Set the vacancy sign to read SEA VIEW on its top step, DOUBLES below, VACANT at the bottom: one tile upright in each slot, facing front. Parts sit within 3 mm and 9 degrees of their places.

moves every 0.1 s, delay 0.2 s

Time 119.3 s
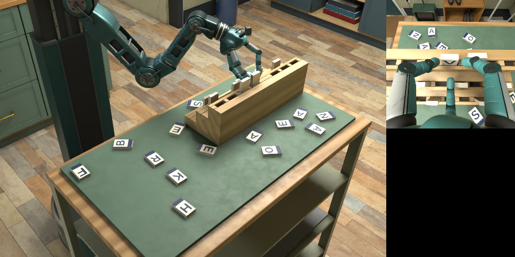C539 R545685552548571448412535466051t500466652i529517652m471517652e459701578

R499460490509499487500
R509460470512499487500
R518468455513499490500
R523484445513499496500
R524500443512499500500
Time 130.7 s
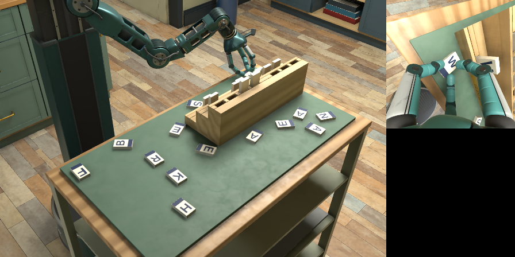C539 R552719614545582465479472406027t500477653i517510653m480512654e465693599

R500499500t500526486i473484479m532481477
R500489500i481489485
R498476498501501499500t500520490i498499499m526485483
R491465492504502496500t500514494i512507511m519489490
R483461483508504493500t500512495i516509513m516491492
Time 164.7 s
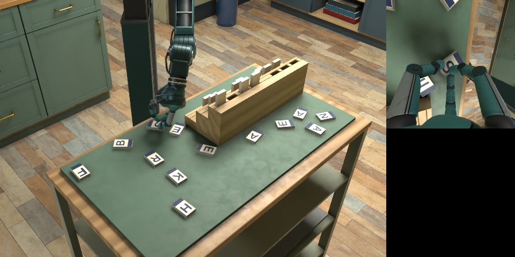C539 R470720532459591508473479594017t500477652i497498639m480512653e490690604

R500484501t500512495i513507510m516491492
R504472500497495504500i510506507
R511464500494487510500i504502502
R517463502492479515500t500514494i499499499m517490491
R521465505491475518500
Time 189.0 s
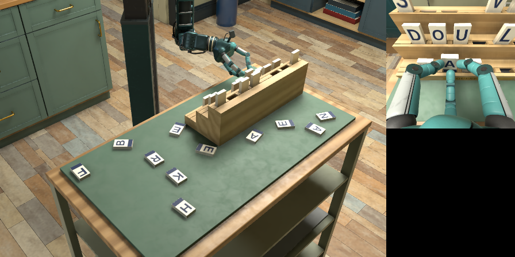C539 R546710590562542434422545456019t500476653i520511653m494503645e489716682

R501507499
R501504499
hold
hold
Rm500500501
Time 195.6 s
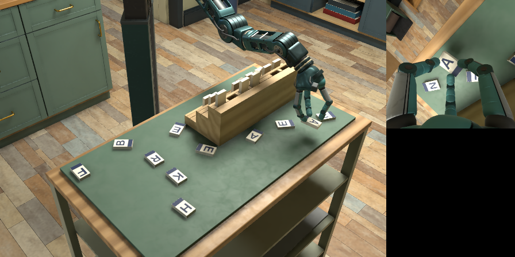C539 R592705522508593465413523543038t500466653i522513654m480512654e535668603

R469482482490481527500
R469483482492481527500
R469483482494480528500
R468484483495479528500
R468485484496479527500
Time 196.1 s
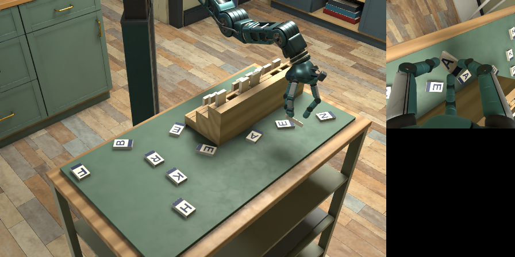C539 R575695512480582446402482509038t500466653i522513654m480512654e534659598

R468486484498478527500
R467486485500478527500
R467486485502478527500
R467487486503477526500
R467487487504477525500
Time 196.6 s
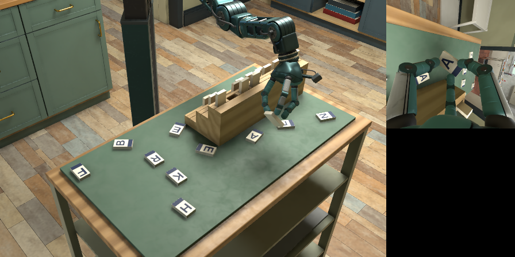C539 R558687503469566432425439475038t500466653i522513654m480512654e531652594

R465488489506477525500
R465489490508477525500
R464491492510476524500
R463492494511476523500
R462493496512476522500
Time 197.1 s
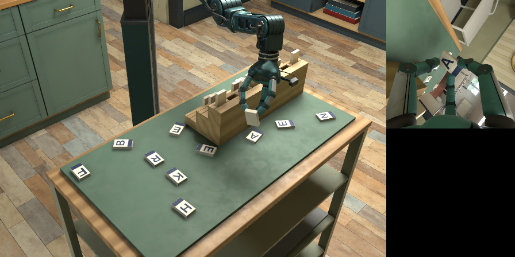C539 R540681496471559425475419446038t500466653i522513654m480512654e525643589

R462495498513476521500
R460498502515477520500
R458502505517477520500
R457506509519478519500
R457510512520479518500
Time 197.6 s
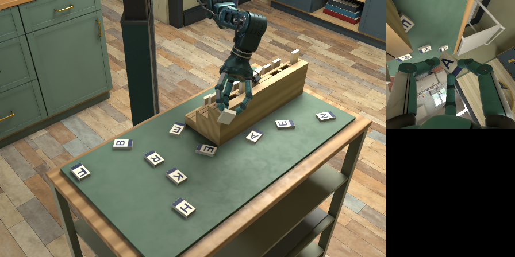C539 R518679495480569430537439430038t500466653i522513654m480512654e516639585

R458514515522479517500
R458518519523479516500
R459520523525480515500
R460525528526481513500
R463526531527482512500
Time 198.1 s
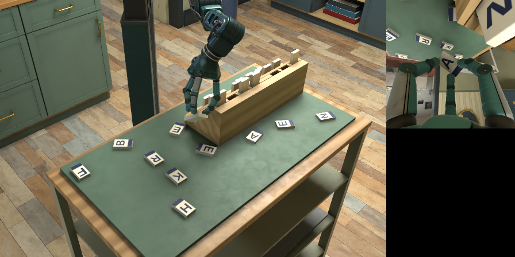C539 R497686502480584450572478434038t500466653i522513654m480512654e508644584

R464531535528482511500
R467533537528482510500
R469536539528484508500
R474538538525485507500
R479538533521487506500
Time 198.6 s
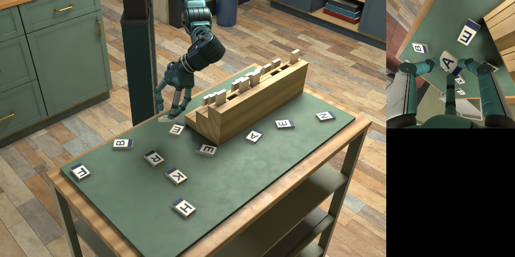C539 R477704522471595491591524465038t500466653i522513654m480512654e501660587

R488535521513492503500
R496528508505497501500
R500517501
hold
hold
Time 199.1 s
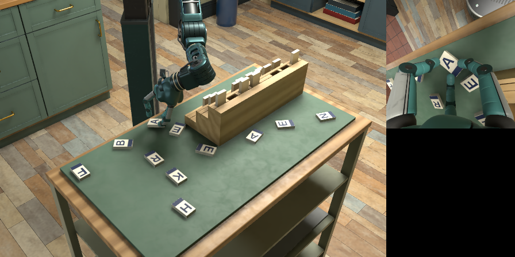C539 R470719532466594507592534483038t500466653i522513654m480512654e499671591

hold
Ri504502500m494504500
Ri507504500m491505500
Ri509505500m492505499
Ri506504500m494504500
Ri501500499m499501499
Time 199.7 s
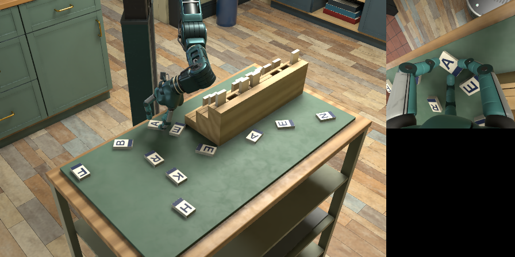C539 R471720532466594506592534483045t500466653i525515654m475515654e499671591

Rm501500499
hold
Ri499499499
hold
R500500501
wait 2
R500488500i502501500m498501500
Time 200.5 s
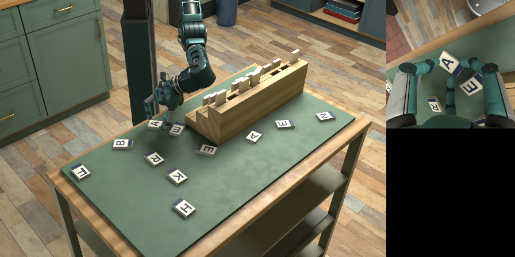C539 R471719532467594506592534482048t500466653i527516653m473516652e499671591

R500477499500500498500
R498471496499496490500
R495473495499491481500
R492481496498485477500
R492490497497479476500
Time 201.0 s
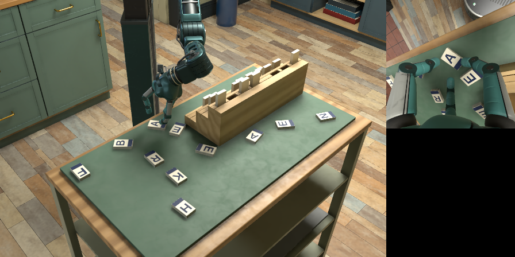C539 R470710531479598504597521488050t500466653i529517653m471517653e495671591

R493497499496475477500
R494498500495473480500
R495499502493471483500
R494500503491470485500
R494502504489470487500
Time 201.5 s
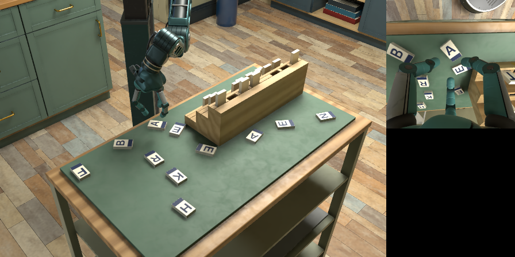C539 R468707530520598496591483537050t500466653i529517653m471517653e482678595

R494505505488471489500
R495516507488475490500
R496527507490480490500
R498531505494488493500
R500528502
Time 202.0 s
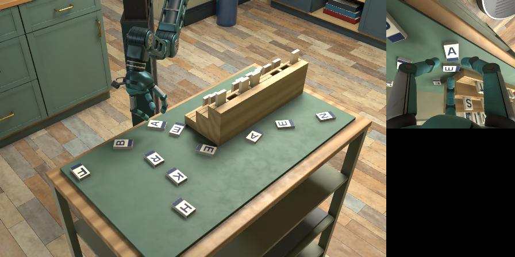C539 R466713532539592492564479574050t500466653i529517653m471517653e472688605

R501517501
hold
R500500500
hold
Rt500503500i497498500m502499500
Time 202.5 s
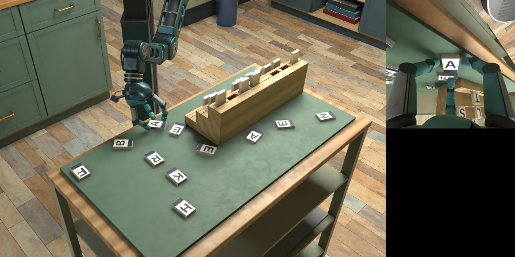C539 R466720533542590492561479577050t500466653i529517653m471517653e471692608

R499500500t500509500i492495500m507496500
R499500500501500501500t500512500i489494500m510494500
R499499500t500512500i489493500m511494500
Rt500503499i495497498m504498499
Rt500508497i489493495m509495496
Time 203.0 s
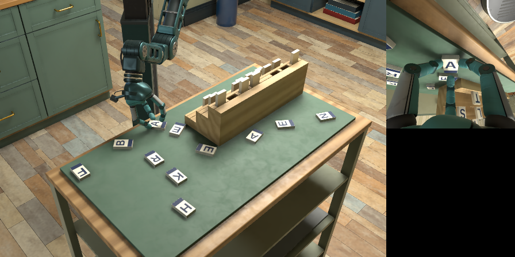C539 R465720533541591492561479577031t500477653i521512654m479512653e471691608

Rt500508496i488493494m508495496
Rt500510496i487493494m508495496
Rt500510496i486492493m505497497
R500499500t500511496i485491493m504498498
R501489500t500512495i484491492m503498498
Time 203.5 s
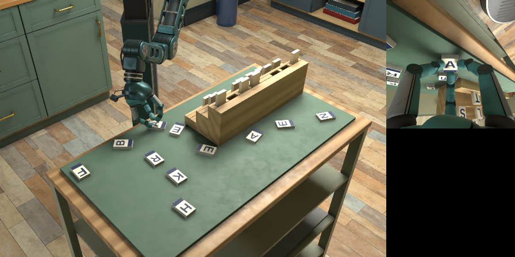C539 R465720533541591492561479577022t500477652i520512653m489506648e471691608

R502478500499502498500t500513495i483490492m503498499
R507471501496509491500
R513473504493516483500i483490491
R518478507493520477500
R519483509495521475500t500515494i481489490m502499499
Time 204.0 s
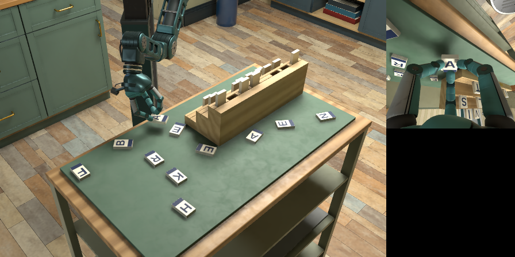C539 R468710533550585482567475570020t500477653i520512653m493504646e470691609

R520486509498522473500t500518492i478487488m505497497
R520489509499521472500i477487487m506497496
R520490510501521471500i478487488m503498498
R520491511503520470500t500515493i482489490m498501501
R520491511504519469500t500513494i483490491m495503503
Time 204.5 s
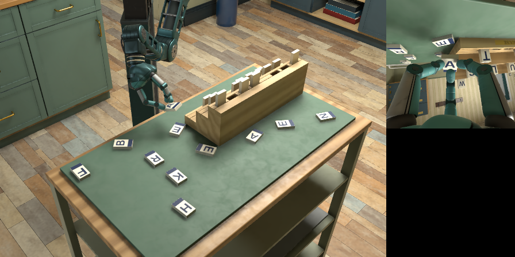C539 R479702537571554455570444544016t500477653i520512653m498501643e471701620

R519492511505517470500t500514494i482490491m496502503
R519493511507516470500t500513495i484490492m497502502
R519493511509515469500i483490491
R519494512510515469500
R519494513512514470500
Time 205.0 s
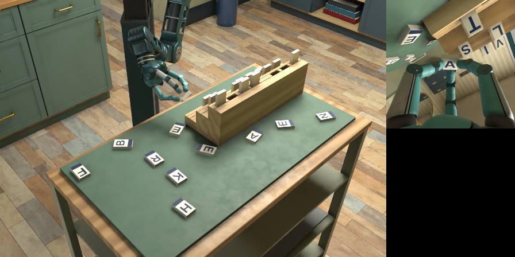C539 R489697543574520435539410517019t500477653i520512653m493504646e475708632

R519494513513512470500
R519494513514511469500
R519495513515511469500
R519495513516510470500
R519496514517508471500
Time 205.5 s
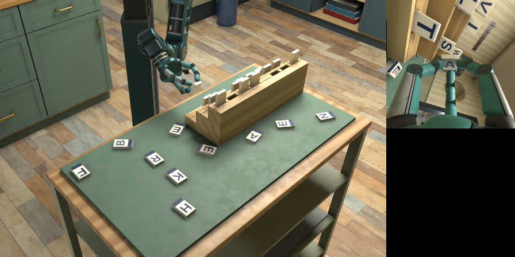C539 R499693549562500422487401490020t500477653i520511653m493504647e481714643

R518497514519507471500
R518497514520506471500t500515494i482490491m502499499
R518497514521505472500t500517492i479488488m505497497
R518499515522504473500t500520491i476486486m507496495
R518500515523504474500t500522489i473485483m508495494
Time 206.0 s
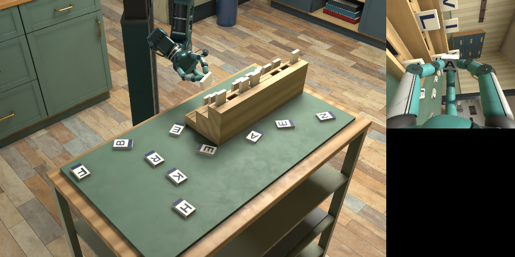C539 R508691556551500414439429464018t500477653i520511653m494503646e486716651

R518501515524503475500t500524488i471483481m508495494
R517503514525502475500t500526486i469482479m507496495
R516505514526501476500m504498497
R516507514527500478500t500525487i470483480m501500500
R516510513528499479500m498501502
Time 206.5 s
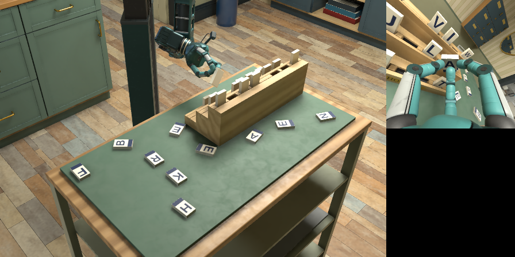C539 R517692564550517415416482448018t500477653i520511653m505497638e488717657

R516513511529500480500t500524488i471483481
R514516510528500482500
R513519509526499484500
R508521506519499489500t500521490i475485485m496502503
R504521503511500494500t500514494i482490491m490506507
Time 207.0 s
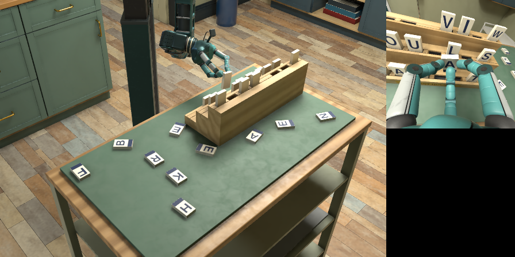C539 R525700571559539429420536453017t500477653i520511653m503498640e489717659

R501514501t500511495i486492493m487507508
hold
Rt500512495i485492493m496502502
R500500500500500500500t500513495i484491492m501500499
Rt500514494i483490491m503498498
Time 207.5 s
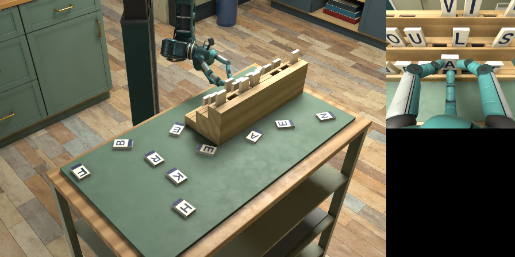C539 R526706571561542433422545457021t500477653i520511653m492505648e490717661

R500501501499500501500
R501502501
R501504501499499501500
R500506500
R499508500
R500510500
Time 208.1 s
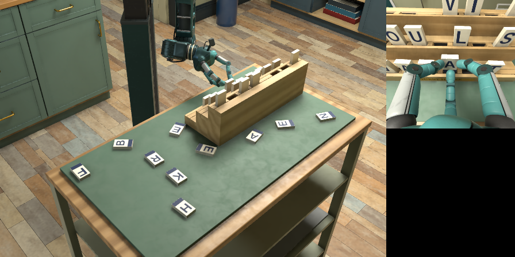C539 R527708572562542433422544455019t500477653i520511653m494503646e490717662

R500509500
R500507500
R500504500
hold
hold
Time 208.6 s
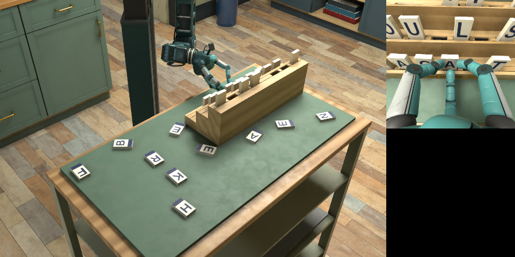C539 R527712572562542433422544455019t500477653i520511653m494503646e490717663

Rt500513494m499500500
Rt500508496i489494494m494503502
Rt500498499i501500498m484509505
Rt500491500i508505499m479512506
Rt500490500i510506500m482510505
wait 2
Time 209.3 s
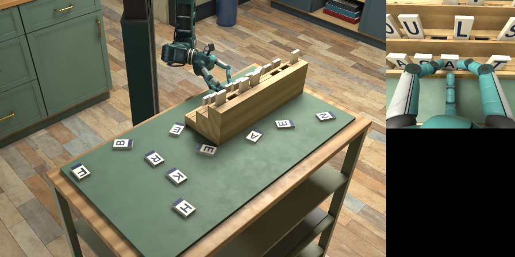C539 R527712572562542433422544455036t500472652i523513652m479512651e490717663

Ri501501500
hold
hold
hold
R500499500
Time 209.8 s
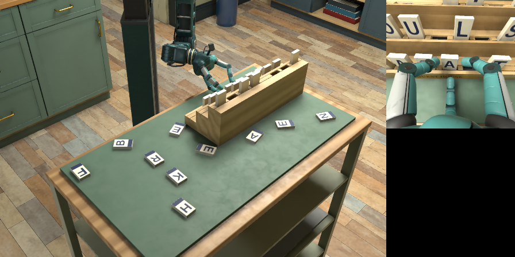C539 R527712572562542433422544455050t500466652i529517652m472516653e490717663

hold
hold
hold
hold
R494493506499500501500t500498500i502501500m497502500
R489486511497500502500t500492500i507504500m492505500
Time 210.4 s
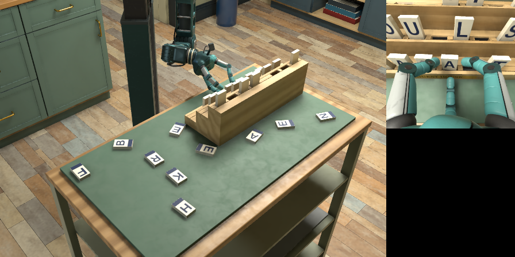C539 R527712572562542433422544455050t500466652i529517652m472516653e490717663

R489479506488499506500t500487500i512507500m488507500
R493474496478498510500i510506500
R496471487471496514500
R499471483469495516500
R500471481469494517500
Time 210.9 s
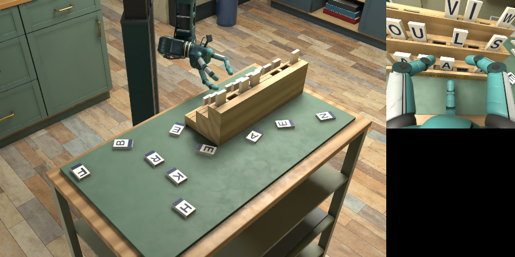C539 R522702573559533426419525447075t500454652i540523652m461523653e489717661

R500472481469495517500
R501472481469495517500
R502472480469494517500
R502471479469494517500
R502472478470494517500
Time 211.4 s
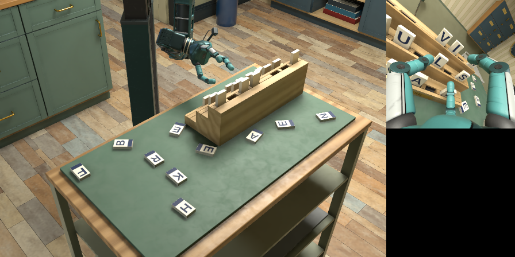C539 R523686563561506421426468441077t500453652i541524652m459523653e487715648

R503473477470495518500
R504473476470495518500
R506474476470494519500
R507476475471494519500
R509477473471494519500
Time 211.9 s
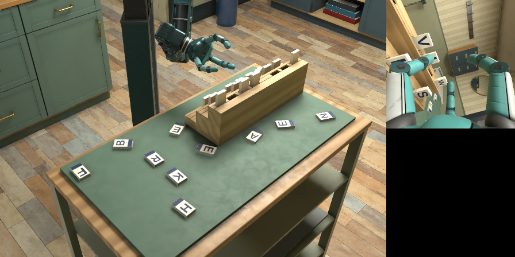C539 R525671551570485430449421466077t500453652i541524652m459523653e484710631

R512479471471494520500
R515482470471495521500
R519486470472495521500
R523491470473494522500
R527496471474494523500
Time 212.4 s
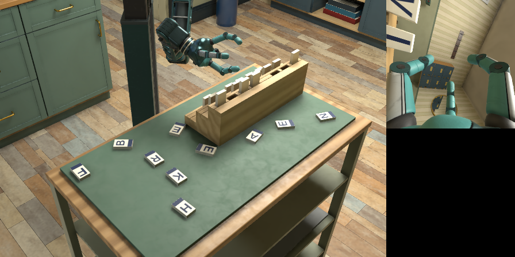C539 R531660537584480449483402511077t500453652i541524652m459523653e486699614

R529501472474494524500
R531504475474494524500
R536507477475493524500
R541509478475493524500
R547512480474493523500
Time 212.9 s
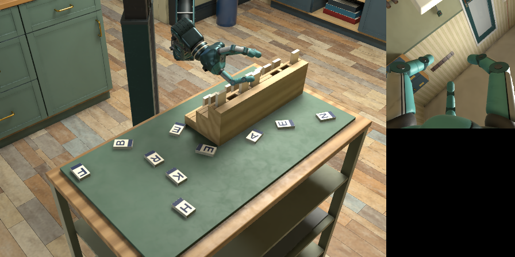C539 R548661522595500468520422559077t500453652i541524652m459523653e494688602

R551516482473493522500
R549520486473493523500
R543523489474494524500
R536527494475495524500
R531532499475496525500
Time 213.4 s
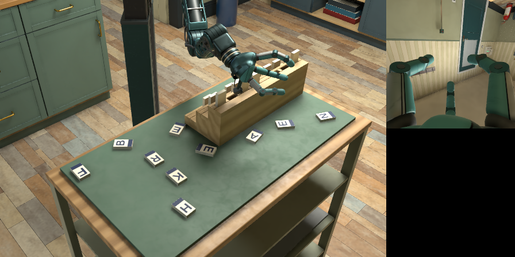C539 R570669514594523475532464588077t500453652i541524652m459523653e509682600

R524537505478496527500
R519538510481496530500
R512537514486496532500
R507535516490495533500
R503532517494495534500
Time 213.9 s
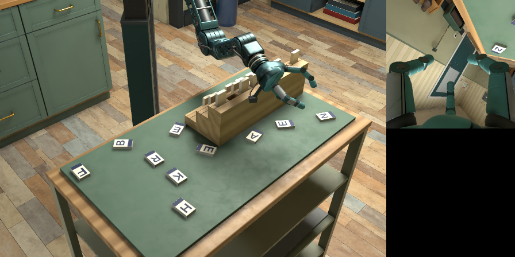C539 R583687515577555468528516595077t500453652i541524652m459523653e519685606

R500531517497496535500
R497530518500496535500
R494530520503496535500
R492529520505496533500
R492528519506496529500
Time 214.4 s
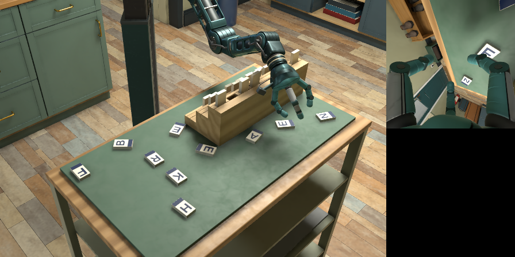C539 R582705524535588468503533594077t500453652i541524652m459523653e529684611

R494529513504498519500
R498527506
R499518501
R500506500
hold
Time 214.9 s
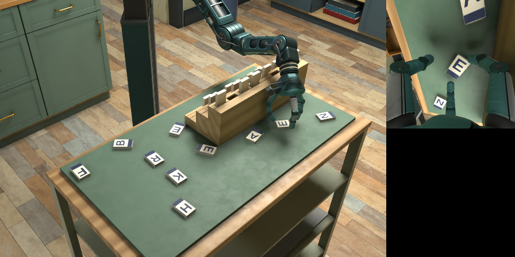C539 R578720531503597474488526596077t500453652i541524652m459523653e534683613

hold
Ri491495500m509495500
Ri490494501m511494500
Ri490494501m511494500
R500500500i490494500m510494500
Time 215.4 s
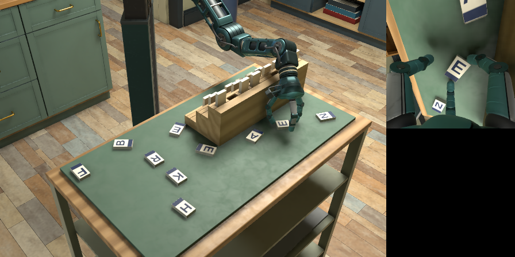C539 R578720531503596474488526596069t500453652i536521653m465520653e534683613

Ri489494499m510494500
Ri488493498m511494499
Ri487493497m511493498
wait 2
R500492499
R499481497500500501500
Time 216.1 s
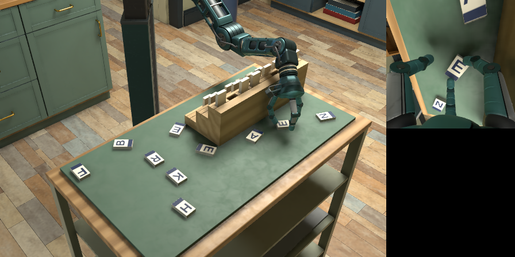C539 R578719531504596474488526596064t500453652i532519654m468519655e534683613

R495469486497499501500
R488464475495499502500
R477463465493499502500
R468466461493500502500
R460470461493502502500
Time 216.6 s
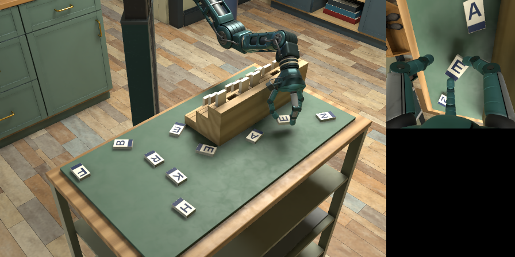C539 R575707524502595470487530594064t500453652i532518654m467519655e533677607

R456472463493503502500
R453476466493503502500
R450479469494504502500
R447482472494505501500
R444485474495506500500
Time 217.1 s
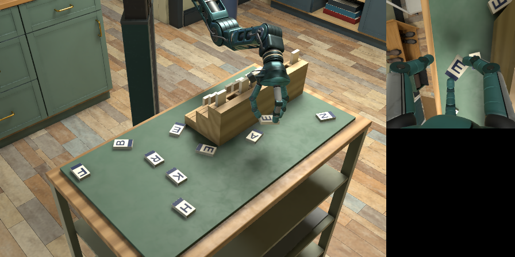C539 R553692504497591458489541590064t500453652i532518654m467519655e524671598

R442491480497508499500
R440496486498509498500
R438503493500511497500
R437508499502512496500
R439512505503512495500
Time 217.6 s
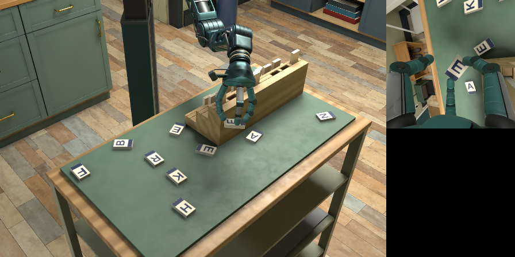C539 R523687493493588454502547588064t500453652i532518654m467519655e510671593

R440516509504512496500
R443521515505511497500
R446525518506511497500
R449529521507510497500
R452532522507509498500
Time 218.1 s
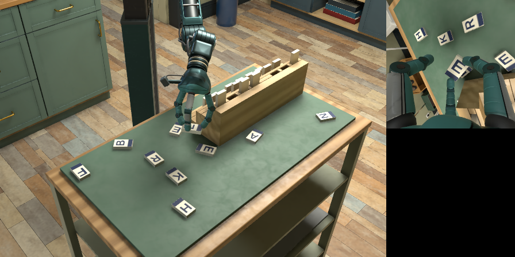C539 R492696497491592462523539589064t500453652i532518654m467519655e495678595

R460536522508508498500
R469538519508506498500
R483534512505503499500
R494528505
R500516501
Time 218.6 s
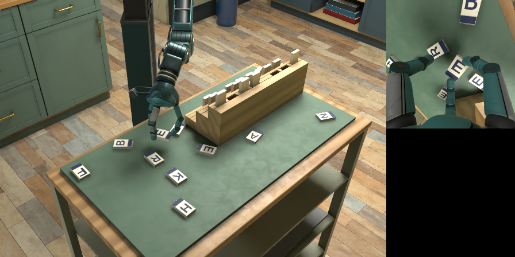C539 R471713507490596475537526589064t500453652i532518654m467519655e487685600

hold
hold
hold
Ri512507500m490506500
Ri513507500m487507500
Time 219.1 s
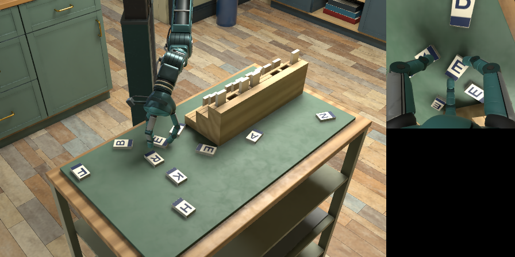C539 R471719508490597476537526589064t500453652i532518654m467519655e487687601

Ri514508500m486508500
R500500500i507504499m493504499
Ri501500499m500500498
Ri498499499m503498498
Ri498499499
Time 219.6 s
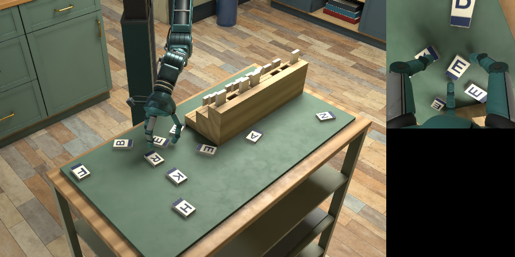C539 R471719508490597476537526589079t500453652i542524653m458524653e487687601

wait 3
R500490500t500506500i495497499m505497499
R500479499500501499500t500511500i490494499m510494499
R498469498498503492500t500512500i489494500m511494500
R496468497497506483500t500505500i491495500m509495500
R494476498498508476500t500504500i496498500m504498500
